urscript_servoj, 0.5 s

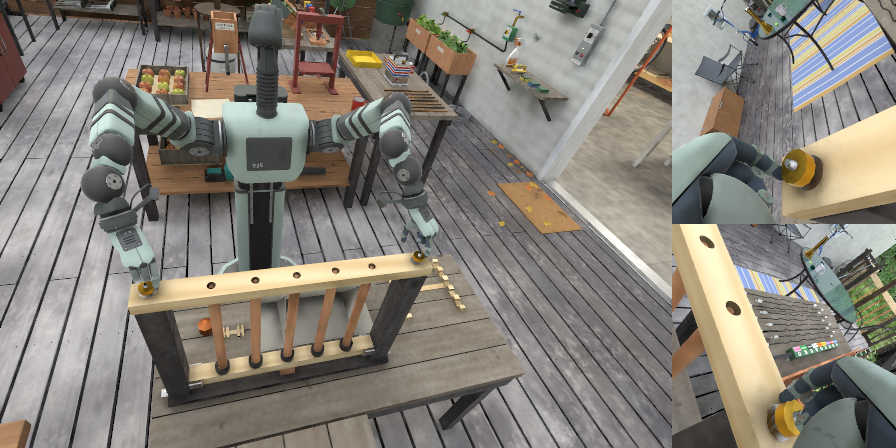R joints 149 36 24 77 30 -39 -61, 591 -313 1164, 0 -1 -100, 91 42 0, 38, tips 13 5 104, 13 73 105, 5 37 62, -8 34 55. L joints 141 28 44 77 71 -12 -20, 592 314 1163, -1 0 -100, -86 -51 1, 38, tips 13 -5 105, 11 -75 105, 5 -36 62, -8 -34 55. Torso joints 746. Base. Camera 1132 -149 1814, -67 29 -68, 26 95 15
servoj([2.5946, 0.6212, 0.4167, 1.3467, 0.5196, -0.6858, -1.0593]) # right
rq_move(136) # right
set_thumb([0.013, 0.005, 0.104]) # right
set_index([0.013, 0.073, 0.105]) # right
set_middle([0.005, 0.037, 0.062]) # right
set_ring([-0.008, 0.034, 0.055]) # right
servoj([2.4645, 0.4895, 0.7716, 1.3405, 1.2369, -0.2026, -0.3484]) # left
rq_move(136) # left
set_thumb([0.013, -0.005, 0.105]) # left
set_index([0.011, -0.075, 0.105]) # left
set_middle([0.005, -0.036, 0.062]) # left
set_ring([-0.008, -0.034, 0.055]) # left
set_torso([0.746])
set_base([0.000, 0.000, 0.0000])

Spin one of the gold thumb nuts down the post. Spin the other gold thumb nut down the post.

servoj([2.5395, 0.6203, 0.3898, 1.2178, 0.4611, -0.7999, -1.1538]) # right
rq_move(134) # right
set_thumb([0.013, 0.006, 0.104]) # right
set_index([0.012, 0.074, 0.105]) # right
servoj([2.4345, 0.3451, 0.7099, 1.2419, 1.2413, -0.2743, -0.2231]) # left
rq_move(137) # left
set_thumb([0.013, -0.006, 0.105]) # left
set_index([0.013, -0.075, 0.106]) # left
set_base([0.000, 0.000, -0.0007])
